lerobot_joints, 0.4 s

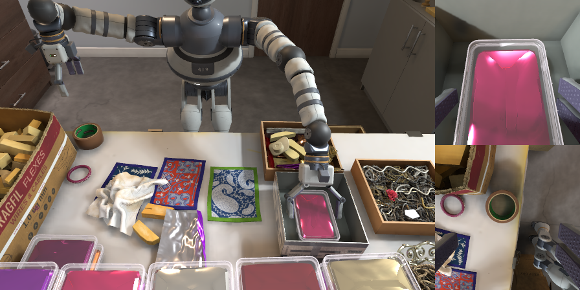R joints 159 68 68 93 -72 -111 -70, 373 -401 231, 0 0 -100, -100 -9 0, 120. L joints 122 15 7 36 5 -27 158, 722 336 28, 64 -2 -76, -3 -100 0, 120. Torso joints 386. Camera 1201 77 749, -73 -1 -68, -1 100 0
{"right_j1.pos": 158.6, "right_j2.pos": 68.1, "right_j3.pos": 67.8, "right_j4.pos": 92.8, "right_j5.pos": -71.6, "right_j6.pos": -111.4, "right_j7.pos": -70.1, "right_grip.pos": 100, "left_j1.pos": 122.2, "left_j2.pos": 15.3, "left_j3.pos": 7.1, "left_j4.pos": 35.7, "left_j5.pos": 4.6, "left_j6.pos": -26.7, "left_j7.pos": 157.6, "left_grip.pos": 100, "t1.pos": 385.8}

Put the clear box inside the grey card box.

{"right_j1.pos": 158.6, "right_j2.pos": 68.1, "right_j3.pos": 67.8, "right_j4.pos": 92.8, "right_j5.pos": -71.6, "right_j6.pos": -111.4, "right_j7.pos": -70.1, "right_grip.pos": 100, "left_j1.pos": 128.8, "left_j2.pos": 14.9, "left_j3.pos": 4.8, "left_j4.pos": 38.7, "left_j5.pos": 4.4, "left_j6.pos": -30.0, "left_j7.pos": 159.1, "left_grip.pos": 100, "t1.pos": 385.9}
